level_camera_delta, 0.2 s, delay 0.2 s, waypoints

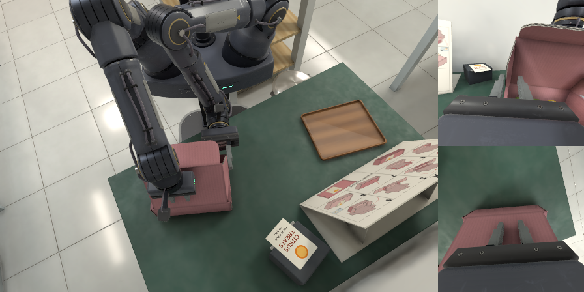R -170 751 255, 0 100 0, -100 0 -8, 31. L -51 756 348, 10 -4 -99, -99 -2 -10, 28. Base. Camera 886, -7 87 48, 100 8 0

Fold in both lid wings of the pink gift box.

R500500499 L501484534536505499500 B500500500
